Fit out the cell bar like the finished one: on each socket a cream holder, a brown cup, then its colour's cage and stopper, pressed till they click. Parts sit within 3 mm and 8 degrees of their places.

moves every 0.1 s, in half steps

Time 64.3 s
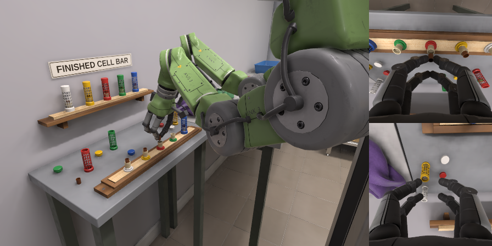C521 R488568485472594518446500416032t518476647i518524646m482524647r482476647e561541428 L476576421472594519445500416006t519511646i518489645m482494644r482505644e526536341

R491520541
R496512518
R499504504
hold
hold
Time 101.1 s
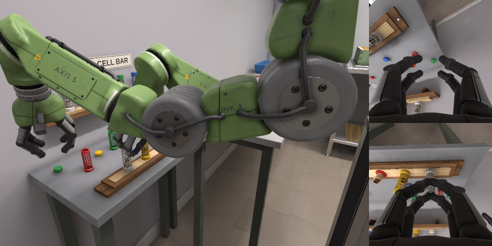C521 R463570385462589524446499416000t518493646i518505646m482505646r482495646e554543394 L420560370484594530411500455032t519524646i518476646m482476646r482524646e500529333

R504532501t500502499i500496498
R504538501m500496498r500504498
R504542501r500504499
Ri500496498m500497499
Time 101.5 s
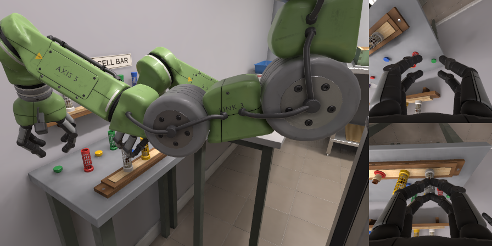C521 R463571384460588525446499416000t518493646i518506646m482505645r482494644e555544394 L421560370484594530411500455032t519524646i518476646m482476646r482524646e500529333

R504518501t500498499i500501499m500503501r500498501
R505490503t500489500i500511500m500514502r500487502
R497468511497500492500t500482500i500519500m500523502r500479502
R489452523i500518501m500523502r500478502
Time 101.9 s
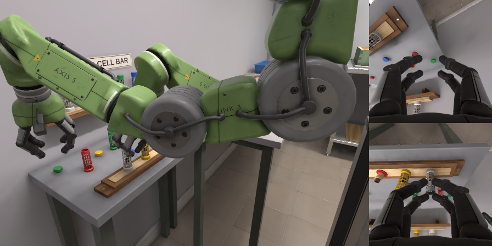C521 R463569385463590524446500416014t518484646i518514646m482515646r482485646e553543394 L420561370484594530411500455032t519524646i518476646m482476646r482524646e500529333

R474454549497500497500m500513501r500487501
R460470575496500495500m500504500r500495500
R447488594496500493500r500500499
R444500597496500495500m500499500r500501500
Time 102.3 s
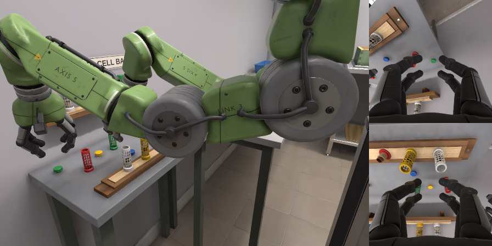C521 R455563399466591522446500416034t518475646i518525647m482527647r482473647e545538398 L420560370484594530411500455032t519524646i518476646m482476646r482524646e500529333

R441508596496500495500m500499500r500502500
R445514594m500498500
R448518589497500497500t500501500i500499500
R452522584497500497500
